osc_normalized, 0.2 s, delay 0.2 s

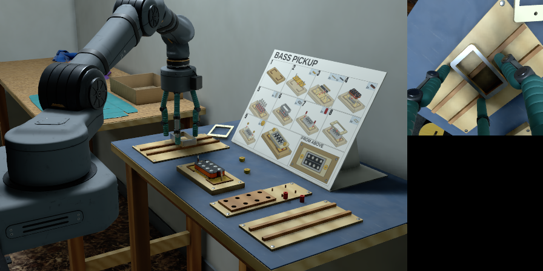R 521 447 34, 0 0 -100, 100 -4 0, 84. Base. Camera -104 -839 493, 46 83 -31, 88 -48 -1

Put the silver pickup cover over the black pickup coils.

[0.000, 0.000, 0.000, 0.000, 0.000, 0.000, -0.03, 0.000, 0.000, 0.000]
